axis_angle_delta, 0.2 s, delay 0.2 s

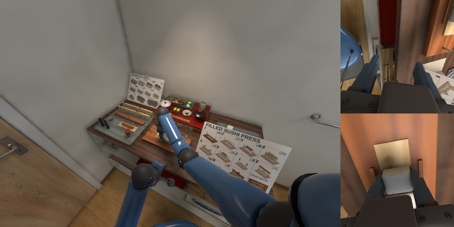R 664 -47 882, 0 1 -100, 83 -56 0, 49. L 372 -5 951, 36 -28 -89, 65 -61 46, 65. Base. Head -9 41. Camera 122 -13 1569, 75 -12 -66, -15 -99 0

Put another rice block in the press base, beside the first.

right position: -0.1 0.0 0.1; rotation: -0.13 -0.51 0.85 0.3; gripper: 6.3
left position: 0.0 0.0 0.0; rotation: 0.65 0.72 -0.25 0.1
base: 0.0 0.0 0.0
